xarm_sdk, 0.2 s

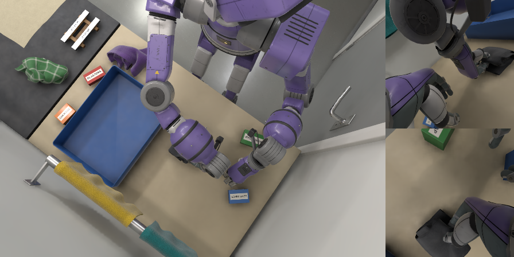R 416 59 41, 0 -82 -57, 4 57 -82, 4, tips 14 36 125, 17 55 125, 3 54 125, -13 50 122. L 404 232 83, 0 0 -100, -91 42 0, 40, tips 15 -19 124, 21 -75 125, 4 -75 125, -12 -75 122. Base. Camera 498 108 1302, -13 -7 -99, -44 90 0
right.set_servo_cartesian([415.9, 58.7, 41.0, -124.8, 1.7, 178.7])
right.set_gripper_position(32)
right.move_thumb(14.1, 35.8, 124.8)
right.move_index(16.5, 54.7, 125.3)
right.move_middle(3.1, 54.1, 124.9)
right.move_ring(-13.0, 49.7, 122.0)
left.set_servo_cartesian([404.4, 232.1, 83.2, -179.9, 0.2, -114.7])
left.set_gripper_position(357)
left.move_thumb(15.3, -19.3, 124.1)
left.move_index(21.2, -74.7, 125.0)
left.move_middle(4.2, -74.6, 124.8)
left.move_ring(-12.3, -75.0, 121.7)
base.move(0.0, 0.0, 0.0)

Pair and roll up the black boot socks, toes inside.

right.set_servo_cartesian([415.9, 63.3, 35.8, -125.5, 1.9, 178.8])
right.set_gripper_position(0)
right.move_thumb(18.9, 68.9, 109.7)
right.move_index(19.9, 35.4, 116.7)
right.move_middle(4.7, 45.9, 120.2)
right.move_ring(-12.7, 48.5, 121.5)
left.set_servo_cartesian([404.4, 232.2, 83.1, -179.9, 0.2, -114.7])
left.move_thumb(15.2, -19.4, 124.1)
left.move_index(21.2, -75.4, 125.0)
left.move_middle(4.2, -74.7, 124.8)
base.move(-0.1, -0.1, 0.0)
